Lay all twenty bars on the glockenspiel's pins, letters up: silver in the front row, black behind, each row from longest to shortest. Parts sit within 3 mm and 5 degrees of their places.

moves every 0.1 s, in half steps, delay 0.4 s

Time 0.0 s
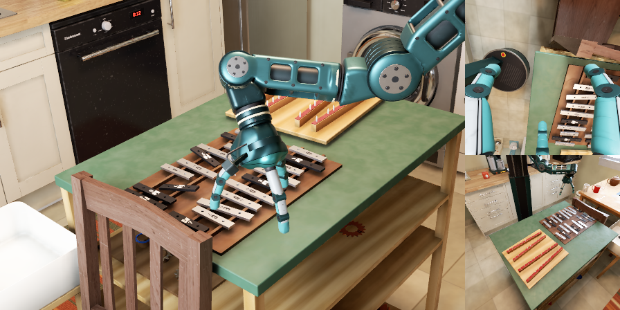C529 R505664501500600500455500589148t500416653i573542653m427542653e563606512

hold
Rt500506500i495497500m505497500
Rt500512500i490494500m510494500
Rt500511500i490494500m510494500
Rt500509500i491495500m509495500
Rt500506500i491495500m509495500
Rt500505500i491495500m509495500
Rt500505500i491495500m509495500
Rt500507500i491495500m509495500
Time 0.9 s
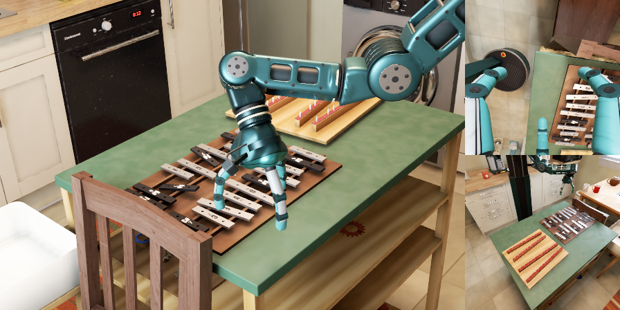C529 R505664501500600500455500589128t500427653i563536653m437536653e563606512

Rt500508500i490495500m510495500
Rt500508500i490494500m510494500
Rt500508500i490494500m510494500
Rt500508500i490494500m510494500
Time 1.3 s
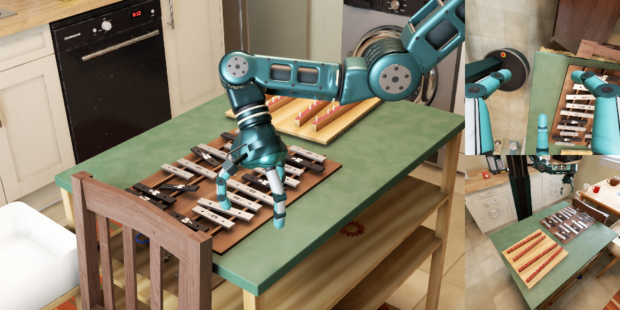C529 R505664501500600500455500589108t500434653i552530653m448530653e563606512

Rt500508500i490494500m510494500
Rt500508500i489494500m511494500
Rt500511500i489494500m511494500
Rt500512500i489493500m511493500
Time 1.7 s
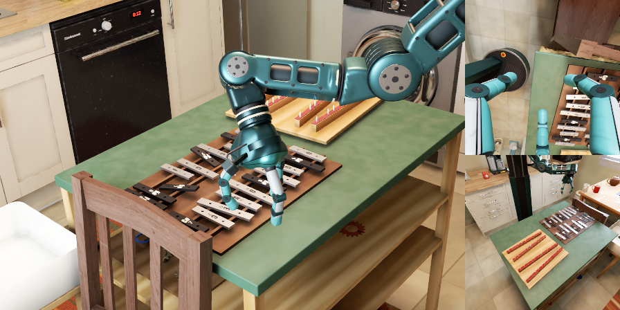C529 R505664501500600500455500589084t500444653i541524653m459524653e563606512

Rt500513500i490494500m510494500
Rt500513499i494497499m506497499
Rt500513499i496498499m504498499
Rt500504499i495497498m505497498
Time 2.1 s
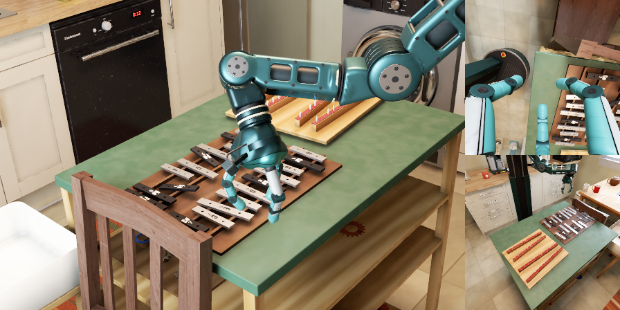C529 R505664501500600500455500589057t500456653i529517653m471517653e563606512

Rt500510496i483490492m517490492
Rt500503500i500500501m500500501
Ri504502502m496502502
Rt500500502
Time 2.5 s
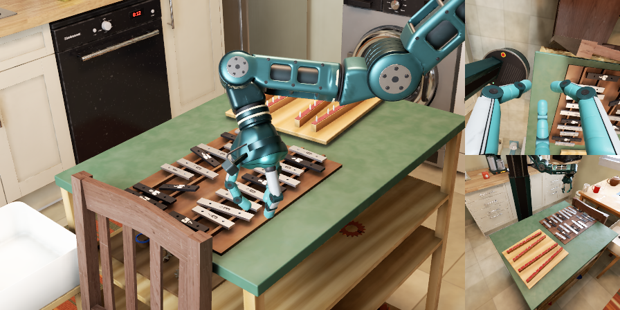C529 R505664501500600500455500589035t500472652i521512652m479512652e563606512

Rt500501501
hold
hold
hold
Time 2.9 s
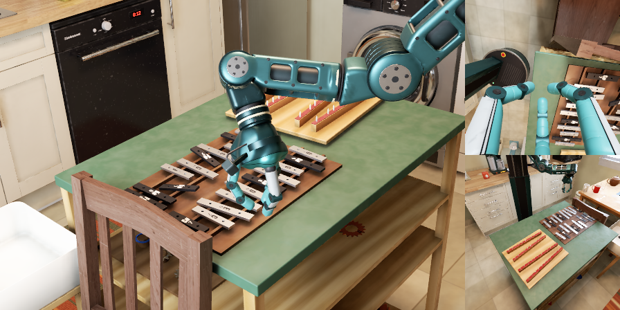C529 R505664501500600500455500589027t500476652i518510652m482510652e563606512

hold
B501500500
B502500500
B503500500
B505500500
B506500500
B506500499
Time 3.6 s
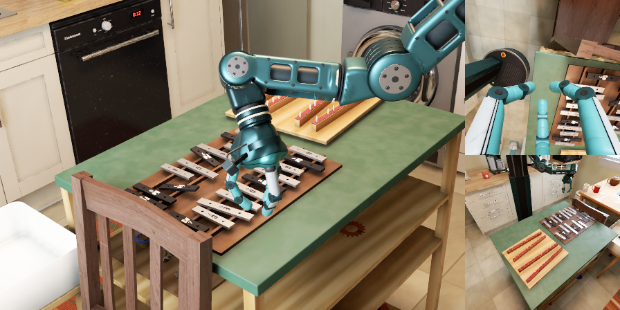C529 R505664501500600500455500589030t500477652i520512652m480512652e563606512

B507500499
B508500499
B508500500
B509500500
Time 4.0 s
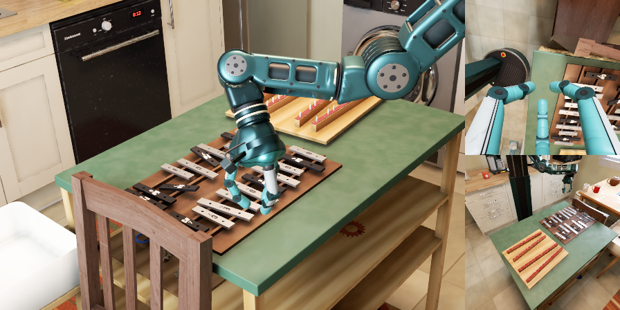C529 R504664502500600500455500589030t500477652i520512652m480512652e562606514

B510500500
B510500499
B510500499
B511500499
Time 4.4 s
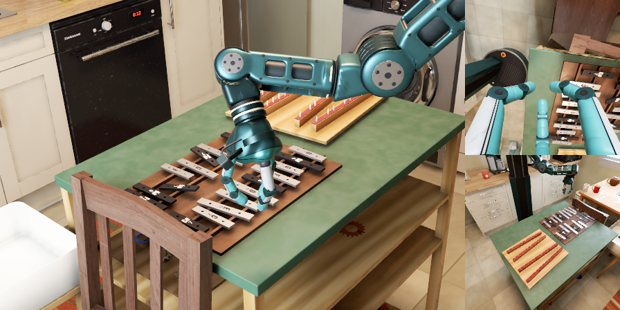C529 R503664505500600500455500590030t500477652i520512652m480512652e561606517

B511500499
B511500499
B510500500
B510500500
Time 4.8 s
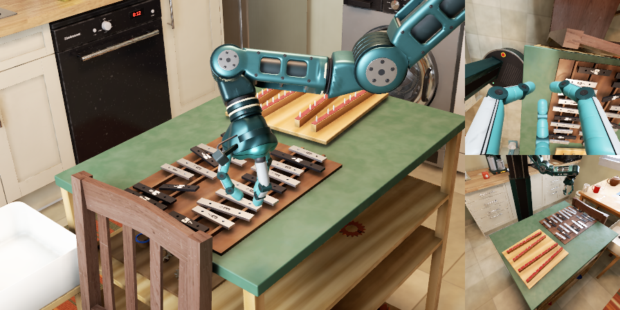C529 R501664510500600500456500590030t500477652i520512652m480512652e559606521

B510500500
B510500499
B509500499
B508500499
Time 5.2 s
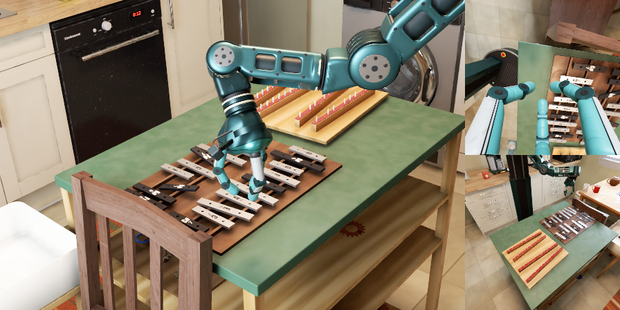C529 R499664514500600500456500590030t500477652i520512652m480512652e557606525

B507500500
B507500500
B506500500
B505500500
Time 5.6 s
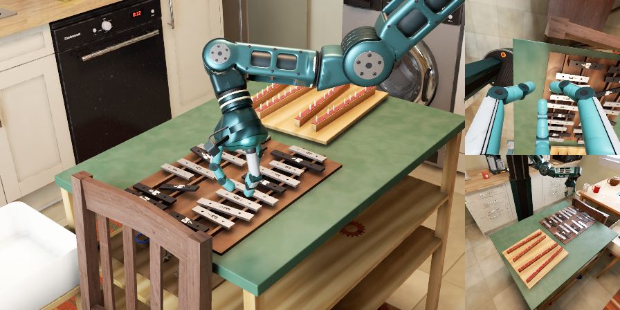C529 R497664518500600500456500590030t500477652i520512652m480512652e555606529

B504500500
B503500500
hold
hold
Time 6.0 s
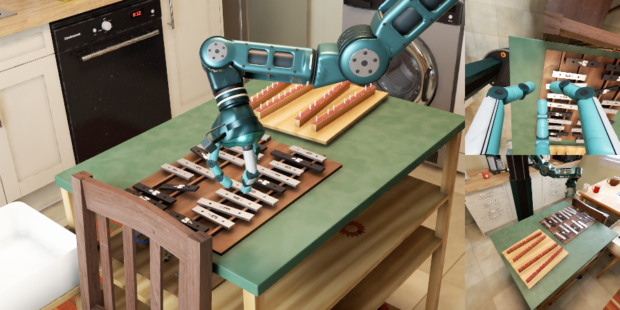C529 R496664521500600500456500590030t500477652i520512652m480512652e554606531

B501500500
hold
B502500500
R499500501 B502500500
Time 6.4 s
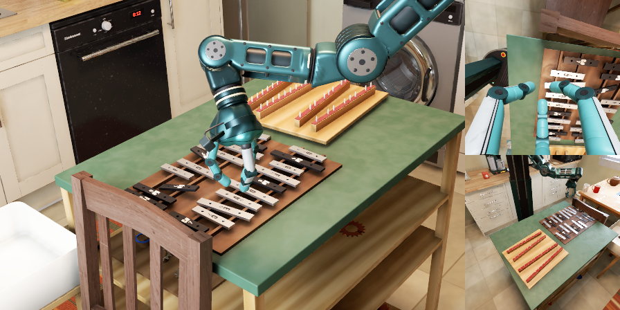C529 R495664522500600500456500590030t500477652i520512652m480512652e553606533

B503500499
B504500499
B504500500
B504500500
